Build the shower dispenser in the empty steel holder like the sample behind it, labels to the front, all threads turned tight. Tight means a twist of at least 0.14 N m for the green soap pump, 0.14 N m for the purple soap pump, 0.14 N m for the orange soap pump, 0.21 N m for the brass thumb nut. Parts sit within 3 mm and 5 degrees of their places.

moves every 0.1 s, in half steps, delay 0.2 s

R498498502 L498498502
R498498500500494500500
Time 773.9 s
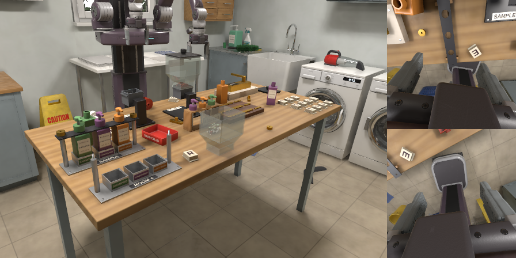C524 R426551636500600500411500454094e392440666 L510570648500600501411500454094e484458683

R498498500500486500500
R498496496500470500500
R498492494500452500495
R500490490500432500500
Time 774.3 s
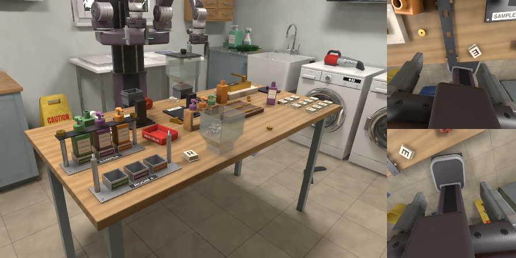C524 R426551636500600500415500448094e392440666 L510570648500600501411500454094e484458683

R500490486500416498500
R500490486500414498500
R498492490500424500497
R498494492500442500500
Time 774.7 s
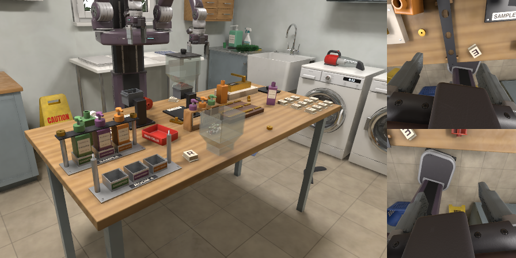C524 R426549633500600500445500417089e392440665 L510570648500600501411500454094e484458683

R498494494500462500500
R498496498498480500500
hold
hold
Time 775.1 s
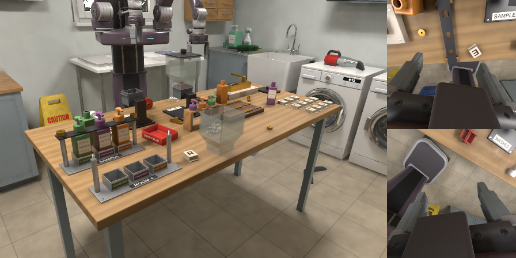C524 R427548631500600500487500401086e391440664 L510570648500600501411500454094e484458683

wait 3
R496498502
hold
hold
R498498502
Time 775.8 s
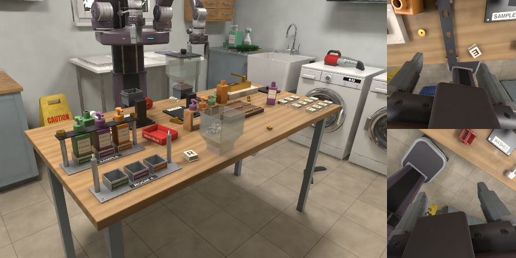C524 R426548631500600500488500401086e391440665 L510570648500600501411500454094e484458683

B501502501
B505508504
B511517508
B517526511
B522534515
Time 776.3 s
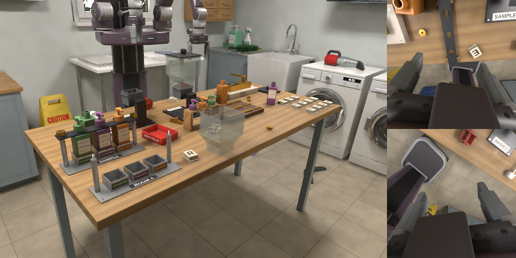C524 R427548631500600500489500401086e393440665 L511569648500600501411500454094e485458684

B526541518
B530547521
B533553524
B535556526
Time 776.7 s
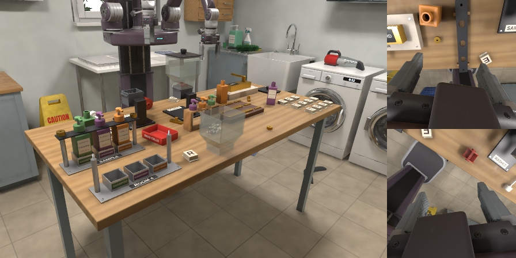C524 R447548631500600500493500400086e411440663 L530570651500600501413500450094e503458685

B536558526
B538561527
B537561527
B536558526
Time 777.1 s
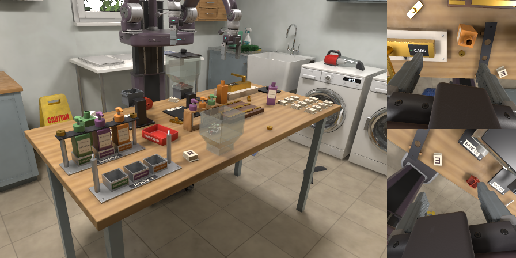C524 R481548632500600500500500400086e442440661 L562570658500600501417500444094e532458691

B535556525
B533552524
B529547521
B526541518
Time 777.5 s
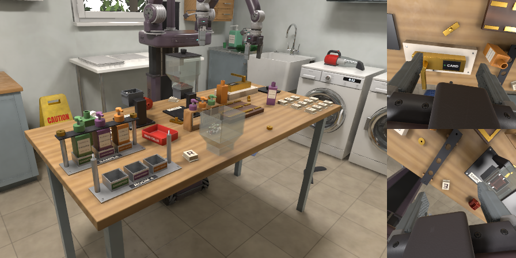C524 R513548636500600500507500400086e475440663 L592570667499600501421500438094e563458699

B521533515
B517525512
B512518508
B506509504
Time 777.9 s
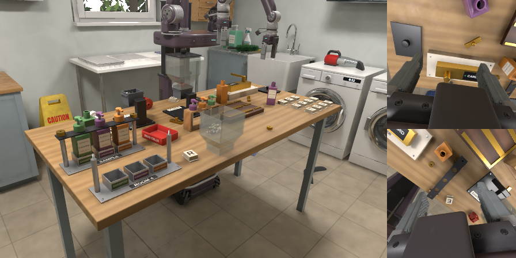C524 R540548641500600500512500401086e499440665 L617570677499600501425500434094e584458706

hold
hold
hold
hold
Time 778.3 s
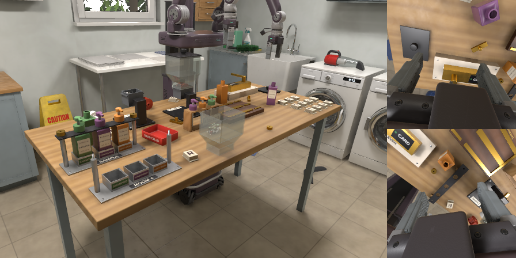C524 R549548643500600500515500401086e505440666 L625570680499600501426500432094e590458708

hold
L502506494500506500500
L498512484500516500500
L494522468500532500500
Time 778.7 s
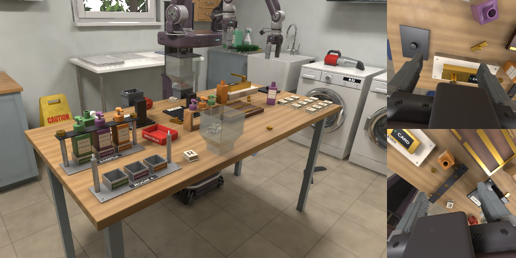C524 R548548642500600500515500401086e506440666 L624569680499600501426500432094e590458708

L494532452498546500496
L496550434498562498500
L498560422498574498500
L497566416498582498497
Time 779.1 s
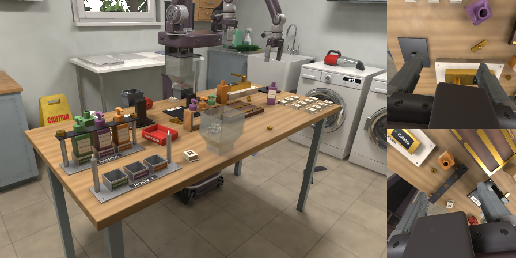C524 R548548643500600500515499401086e506440666 L624574674499600501414499449090e592463703

L495568416498580500496
L494562432498566498500
L496552452498548498500
L498538474498528498500
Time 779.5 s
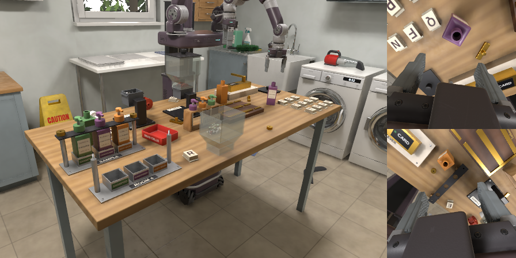C524 R548548642500600500515500401086e506440666 L625586659499600501400499495086e594478691

L498524488498512500500
L498510496498504500500
hold
hold
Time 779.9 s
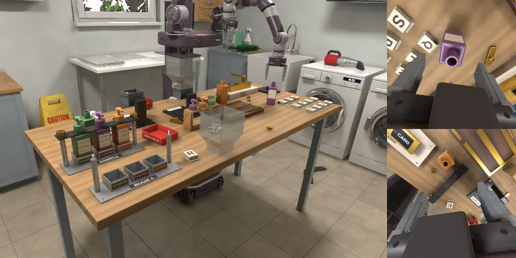C524 R548548642500600500515500401086e506440666 L624597650500600500403499526086e594487686

hold
hold
L498498502
L498496502
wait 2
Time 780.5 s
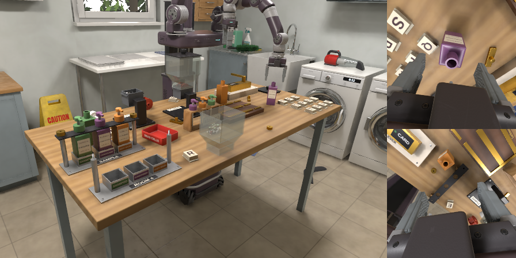C524 R548548642500600500515500401086e506440666 L624597650500600500404500526086e594488686

hold
L498502502500500500490
L498506504
L498508504
L498510504
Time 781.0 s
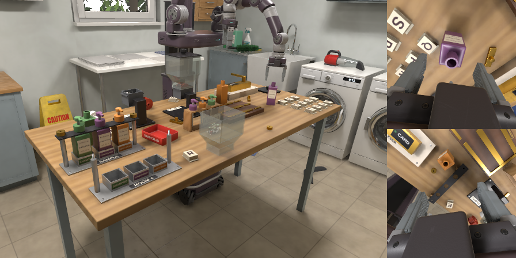C524 R548548642500600500515500401086e506440666 L624597650500600500404500526076e594488686

L496510502500500498487
L496510502
L498510502500500500500
L498510502
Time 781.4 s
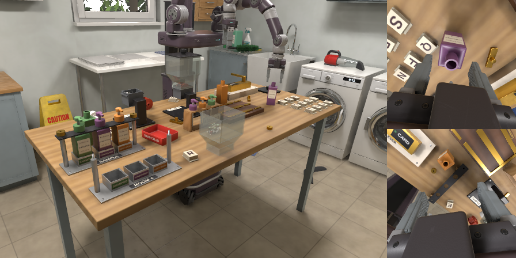C524 R548548642500600500515500401086e506440666 L624600650500600500404500526063e594489685

L498510502
L498510500
L500510500
L498510502
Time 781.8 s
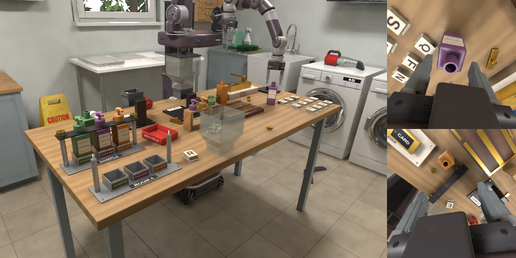C524 R548548642500600500515500401086e506440666 L624602651500600500404500526063e595491685

L498510502
L498508502
L498508502
L498510502
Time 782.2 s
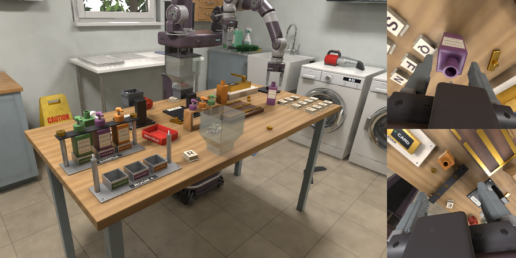C524 R548548642500600500515500401086e506440666 L624605651500600500404500526063e595493685

L498510500
L498510500
L498510500
L498510502
